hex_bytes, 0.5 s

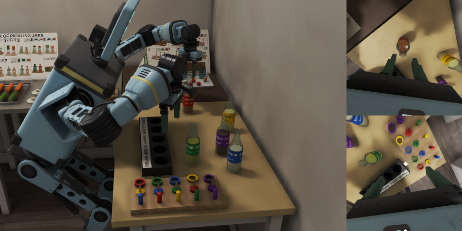R -3 602 1117, -1 100 0, -34 -1 -94, 110. L 88 638 1699, 1 100 -1, 78 -1 -63, 42. Base. Camera 861, 0 46 89, 100 -1 0

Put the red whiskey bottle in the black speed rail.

8008008008008008000008197BDA3D8008008009ED800800800
